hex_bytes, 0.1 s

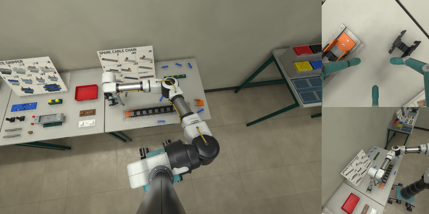R -310 1014 451, 1 100 -1, -38 1 93, 75, tips 0 -44 199, 38 22 200, -38 22 199. Base. Camera 1095, 0 93 36, 100 0 0

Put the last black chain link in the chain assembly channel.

8CA8378477F681499192E800800800800800800800800800800800800
